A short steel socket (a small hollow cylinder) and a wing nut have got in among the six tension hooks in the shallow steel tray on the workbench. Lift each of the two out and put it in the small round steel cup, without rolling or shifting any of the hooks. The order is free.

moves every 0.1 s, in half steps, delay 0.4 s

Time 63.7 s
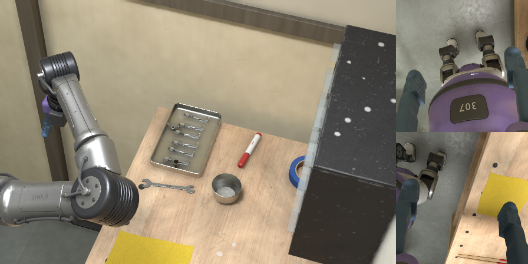C550 R441796492500600500595500470100e470747417 L374806538500600500595500470100e297757558

hold
R502500500
R509498505504504503500
R522494515507512505500
R537490522511520506500
R552488528517526509500
R568488534518534513500e526558492
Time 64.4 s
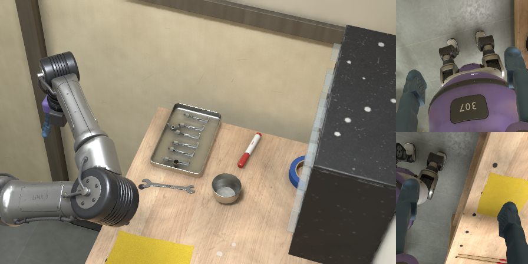C550 R442796492500600500595500470100e470748417 L374806538500600500595500470100e297757558

R583494539520540515500e529570496
R595502540519544519500e528576500
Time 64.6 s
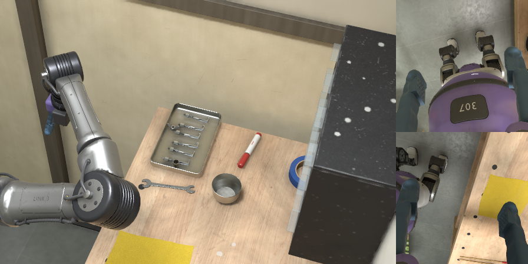C550 R445796494498600504593504464100e471751416 L374806538500600500595500470100e297757558

R605514542517550521500e529584510
R611530545513552524500e529588525
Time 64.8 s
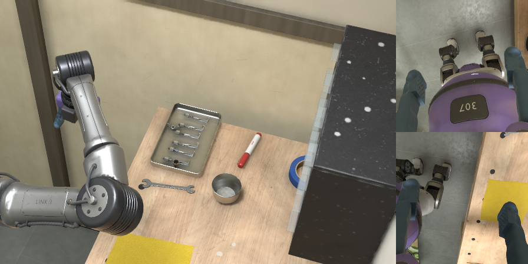C550 R451794498494599511588510455100e474757415 L374806538500600500595500470100e297757558

R612550549508552526500e527592534
R607570556504552527500e523592550
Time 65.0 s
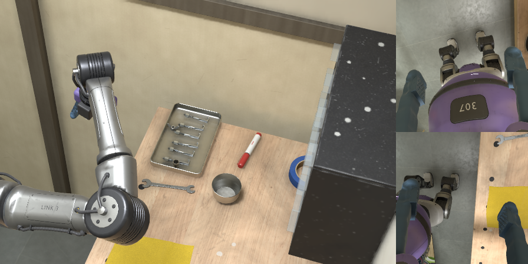C550 R461794502490597520579520442100e477765415 L374806538500600500595500470100e297757558

R594586564496550526500e519588565 Le500500500
R576598572489548523500e514578581
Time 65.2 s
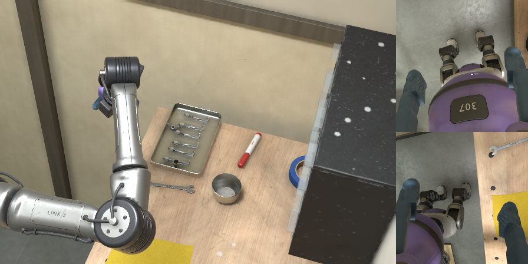C550 R472796507485595528564530430100e481775418 L374806538500600500595500470100e297757558

R557600581485544520500e508568594
R538604585480540515500e501556601
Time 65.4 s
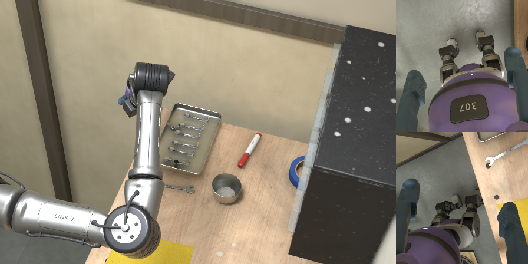C550 R485802512481592533546538420100e483786423 L374806538500600500595500470100e297757558

R524598586476536509500e494540606
R509586586473532502500e486528607
